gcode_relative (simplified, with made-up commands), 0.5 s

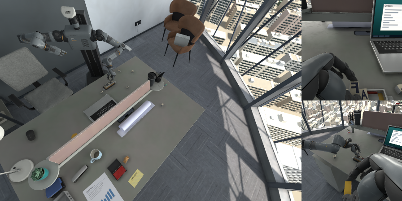R 372 -121 381, -57 24 -79, 56 82 -15, 11, tips 17 27 123, 25 66 125, 6 45 64, -14 43 57. L 537 282 92, 38 -44 -81, -62 -77 13, 12, tips 17 -26 123, 25 -64 125, 6 -45 64, -13 -42 57. Base. Camera 1590 454 1358, -48 18 -86, 19 98 10

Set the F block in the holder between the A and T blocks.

T1 G91 G1 X0.0 Y0.0 Z0.0 A0.0 B0.0 C0.0 S0.0
T2 G91 G1 X1.7 Y0.3 Z-17.3 A-1.1 B0.2 C-0.5 S0.0
